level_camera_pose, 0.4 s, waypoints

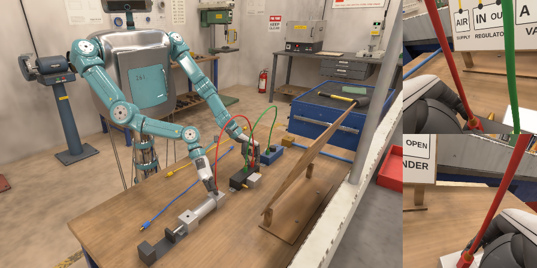R 40 589 733, 38 92 0, -1 0 -100, 2, tips 7 36 123, 17 62 126, 7 45 62. L 209 591 917, 4 91 -40, -99 0 -11, 0, tips 15 -38 122, 17 -61 125, 7 -45 62. Base. Camera 653, -1 44 90, 100 2 0
R510647433538592500499500400002t500500500i500500500m500500500 L552648479504591460401500489000t500500500i500500500m500500500 B500500500

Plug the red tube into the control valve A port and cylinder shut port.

R510648433538592500499500400007t500496500i500502499 L551652480503592461401498489000t505465481i507538478
